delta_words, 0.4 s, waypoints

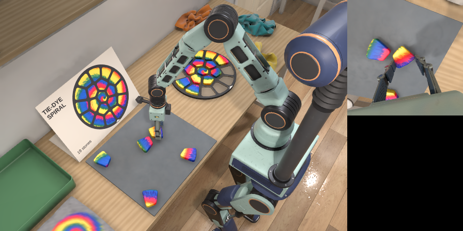R -59 1186 813, 0 100 0, 10 0 99, 64. Base. Camera 1224, 0 80 60, 100 0 0

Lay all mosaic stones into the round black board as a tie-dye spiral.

R right 4 up 29 away 5 close 3 B500500500
